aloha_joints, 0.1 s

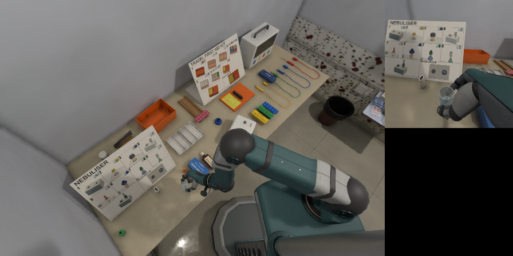R joints -66 69 120 -60 53, 227 458 877, -27 55 -79, 90 44 0, 18, tips 15 23 124, 15 67 125, 6 44 69. Torso joints 818. Base. Camera -32 446 1904, 50 -4 -87, -8 -100 1
[-1.146, 1.205, 2.100, -1.054, 0.918, 0.18, 0.015, 0.023, 0.124, 0.015, 0.067, 0.125, 0.006, 0.044, 0.069, 0.818, 0.000, 0.000, 0.000]

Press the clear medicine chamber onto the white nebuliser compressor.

[-1.040, 1.163, 2.179, -1.091, 0.917, 0.03, 0.016, 0.040, 0.120, 0.017, 0.050, 0.120, 0.006, 0.044, 0.066, 0.818, 0.000, 0.000, 0.000]
